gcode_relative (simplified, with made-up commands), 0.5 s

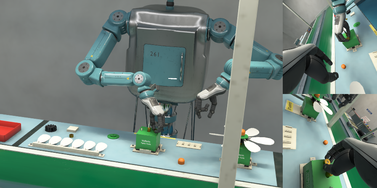R 372 27 99, -1 0 -100, 69 73 -1, 12, tips 14 34 123, 23 61 125, 6 61 124. L 407 231 204, 1 0 -100, -47 88 0, 16, tips 15 -25 124, 16 -68 125, 7 -44 74. Base. Camera 2046 339 810, -93 -21 -31, -24 97 5

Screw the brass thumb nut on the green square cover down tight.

T1 G91 G1 X1.0 Y-1.0 Z-0.2 A0.2 B-0.6 C-57.2 S0.0
T1 M100 (thumb) 0.6 1.0 -0.4
T1 M100 (middle) -0.8 -1.1 0.2
T2 G91 G1 X0.0 Y0.0 Z0.0 A0.0 B0.0 C0.0 S15.0
